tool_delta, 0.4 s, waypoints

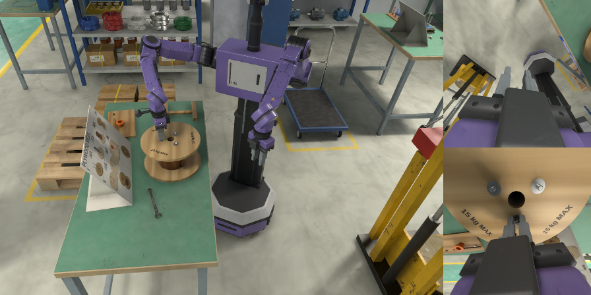R -249 952 1161, 0 100 -1, 28 -1 -96, 12. L 175 867 932, 0 100 0, -66 0 75, 28. Base. Camera 1981, 2 66 75, 100 -3 0

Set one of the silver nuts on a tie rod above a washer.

R499500503501500625488 L501500500500500500500 B500500500
